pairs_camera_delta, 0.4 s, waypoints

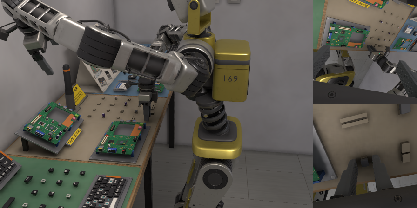R -39 51 1581, 1 91 41, 17 -41 90, 25. L -319 -147 1131, 20 54 81, -2 -83 56, 110. Base. Camera 1569, -2 -91 -41

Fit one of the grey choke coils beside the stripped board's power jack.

R: position x=+0 y=-7 z=-3 rotation rx=+0.0 ry=+0.0 rz=+0.0 grip=-17 | L: position x=+0 y=+0 z=+0 | base forward=+0 left=+0 turn_left=+0.0
